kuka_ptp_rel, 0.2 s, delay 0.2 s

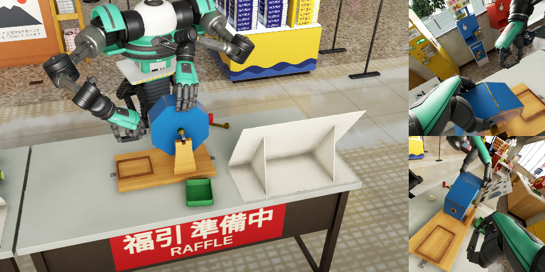R joints 82 55 -59 62 -69 95 120, 542 -341 225, -18 5 -98, 29 96 -1, 33, tips 13 14 124, 14 77 125, 6 45 62, -11 43 56, -22 42 51. L joints 79 7 -61 95 46 -87 61, 496 -146 269, -7 -22 -97, -95 30 0, 73, tips 15 -3 125, 21 -91 125, 4 -92 126, -12 -92 121, -28 -94 107. Torso joints 237. Base. Camera 1565 -681 951, -71 42 -57, 52 85 -1

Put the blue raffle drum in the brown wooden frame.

R: GRIP(17.7)
R: SET_thumb({thumb_x 1.7, thumb_y 0.2, thumb_z -0.1})
L: PTP_REL {A1 -0.48, A2 0.26, A3 -0.23, A4 0.22, A5 -0.32, A6 0.34, A7 0.02}
L: GRIP(58.9)
